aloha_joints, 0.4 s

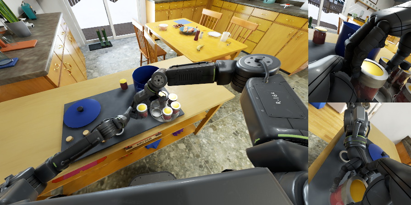R joints 93 29 -107 100 110 -41 -35, 456 14 127, 0 -1 -100, -7 100 -1, 48, tips 12 9 105, 20 70 105, 6 71 105, -8 36 47, -18 35 43. L joints 20 43 -54 119 10 -29 106, 455 16 83, 10 -88 -46, -99 -12 1, 45, tips 13 -11 105, 20 -69 106, 4 -70 106, -8 -34 52, -17 -33 48. Torso joints 720. Base. Camera 128 -9 583, 61 -8 -79, -12 -99 0
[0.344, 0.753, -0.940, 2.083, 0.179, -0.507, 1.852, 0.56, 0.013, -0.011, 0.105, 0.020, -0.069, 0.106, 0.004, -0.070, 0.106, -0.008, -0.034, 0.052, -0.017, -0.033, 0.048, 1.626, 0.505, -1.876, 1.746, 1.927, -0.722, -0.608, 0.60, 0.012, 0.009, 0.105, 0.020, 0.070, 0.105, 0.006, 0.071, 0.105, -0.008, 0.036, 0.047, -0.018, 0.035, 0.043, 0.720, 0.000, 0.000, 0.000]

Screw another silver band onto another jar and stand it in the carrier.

[0.254, 0.702, -0.865, 2.111, 0.060, -0.580, 1.900, 0.38, 0.017, -0.053, 0.088, 0.018, -0.043, 0.100, 0.004, -0.044, 0.097, -0.008, -0.034, 0.050, -0.017, -0.033, 0.045, 1.661, 0.517, -1.922, 1.794, 1.856, -0.640, -0.444, 0.41, 0.016, 0.045, 0.095, 0.019, 0.051, 0.102, 0.005, 0.050, 0.100, -0.009, 0.035, 0.047, -0.018, 0.035, 0.043, 0.720, 0.000, 0.000, 0.000]
